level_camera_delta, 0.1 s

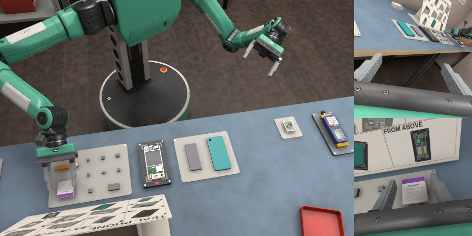R -340 887 358, 15 55 -82, -98 0 -18, 62. L 327 841 830, -52 19 -83, -83 -34 45, 110. Base. Camera 1755, 1 82 57, 100 -2 0

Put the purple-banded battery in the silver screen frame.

R500503500500500500500 L500500500500500500500 B500500500
